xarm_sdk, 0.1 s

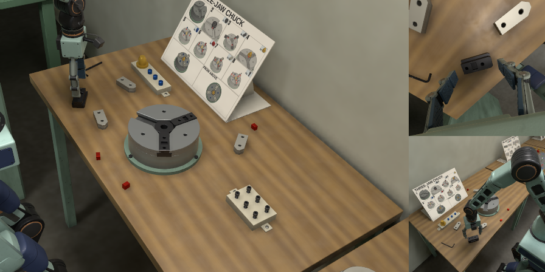R 388 223 73, 1 -1 -100, -54 -84 1, 92. Base. Camera -74 -1066 1049, 46 60 -66, 83 -55 8
arm.set_servo_cartesian([388.3, 223.5, 72.6, 179.6, -0.6, -32.9])
arm.set_gripper_position(566)
base.move(0.0, 0.0, 0.0)

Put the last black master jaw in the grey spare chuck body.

arm.set_servo_cartesian([386.4, 225.8, 57.6, 180.3, -0.5, -31.7])
base.move(0.1, 0.1, 0.0)
